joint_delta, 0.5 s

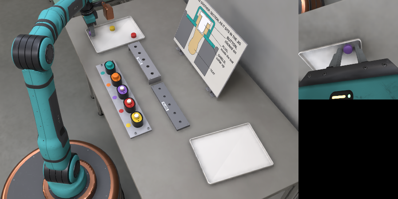R joints -73 8 100 -1 72 58, 253 641 872, 1 0 -100, -28 96 0, 40. Camera 407 -778 2003, 6 63 -78, 99 -13 -4

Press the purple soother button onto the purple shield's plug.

R500501500500500500460
